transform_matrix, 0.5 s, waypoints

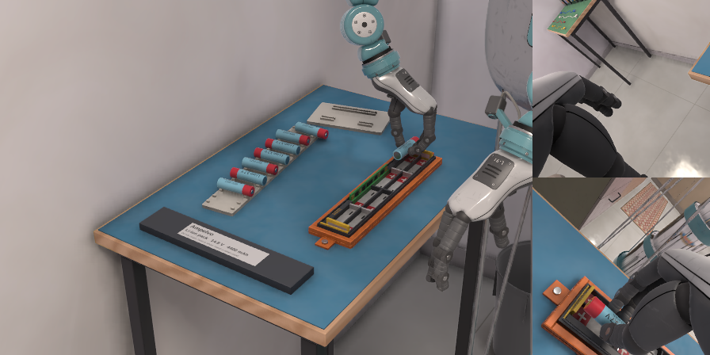R 17 -388 52, 2 -6 -100, -30 95 -7, 13, tips 16 32 124, 21 60 125, 4 60 125. L 282 -25 134, 0 0 -100, -100 0 0, 96, tips 15 12 123, 21 -106 124, 4 -106 125. Base. Camera 957 497 736, -50 -70 -51, -80 60 -3
right matrix: -0.953 -0.302 0.022 0.017 -0.303 0.951 -0.065 -0.388 -0.002 -0.068 -0.998 0.052; gripper: 0.013; thumb: 0.016 0.032 0.124; index: 0.021 0.060 0.125; middle: 0.004 0.060 0.125
left matrix: 0.000 -1.000 0.000 0.282 -1.000 0.000 0.000 -0.025 0.000 0.000 -1.000 0.134; gripper: 0.096; thumb: 0.015 0.012 0.123; index: 0.021 -0.106 0.124; middle: 0.004 -0.106 0.125
base: 0.000 0.000 0.000

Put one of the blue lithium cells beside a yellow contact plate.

right matrix: -0.946 -0.324 0.033 0.016 -0.325 0.943 -0.065 -0.388 -0.010 -0.072 -0.997 0.035; gripper: 0.000; thumb: 0.016 0.040 0.122; index: 0.020 0.054 0.123; middle: 0.005 0.056 0.123
